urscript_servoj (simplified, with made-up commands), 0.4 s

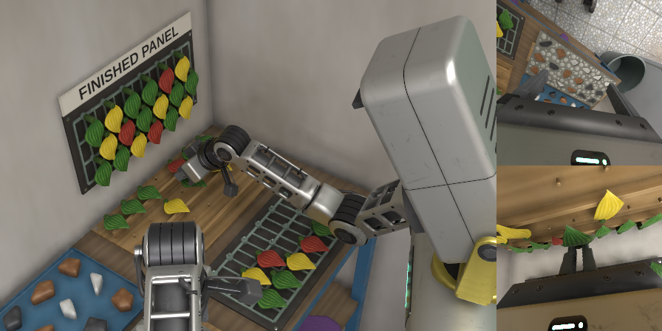R joints 27 21 9 83 8 -71 9, 591 -441 73, 63 -24 -73, 36 93 0, 12. L joints 109 37 -85 108 109 -101 73, 385 123 300, 0 0 -100, 0 100 0, 110. Torso joints 472. Base. Camera 197 544 1042, 18 -72 -67, -97 -23 -1
right: servoj([0.4711, 0.3586, 0.1600, 1.4550, 0.1472, -1.2410, 0.1532])
right: rq_move(227)
left: servoj([1.8949, 0.6531, -1.4830, 1.8849, 1.9097, -1.7554, 1.2768])
left: rq_move(0)
set_torso([0.472])
set_base([0.000, 0.000, 0.0000])

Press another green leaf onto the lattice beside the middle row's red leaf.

right: servoj([0.1530, 0.3061, 0.2236, 1.9067, 0.1372, -1.3861, 0.2287])
right: rq_move(234)
